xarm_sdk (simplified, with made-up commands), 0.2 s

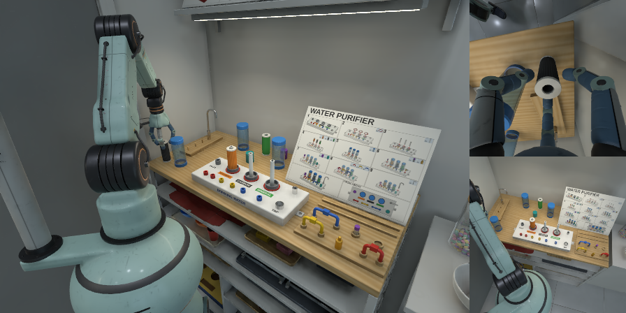R 511 -13 91, 1 0 -100, 100 2 1, 49, tips 0 -32 147, 29 17 146, -28 16 147. Base. Camera -599 -226 591, 87 -9 -48, -13 -99 -5
arm.set_servo_cartesian([510.7, -13.0, 91.4, 179.5, 0.0, 91.3])
arm.set_gripper_position(294)
arm.move_thumb(0.0, -31.8, 146.6)
arm.move_index(29.1, 16.9, 146.3)
arm.move_middle(-27.8, 16.2, 146.8)
base.move(0.0, 0.0, 0.0)

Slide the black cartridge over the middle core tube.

arm.set_servo_cartesian([510.6, -13.0, 91.7, 179.5, 0.1, 91.4])
arm.set_gripper_position(242)
arm.move_thumb(0.0, -26.8, 146.6)
arm.move_index(25.1, 14.9, 146.3)
arm.move_middle(-22.8, 13.2, 146.8)
base.move(0.2, 0.0, 0.0)
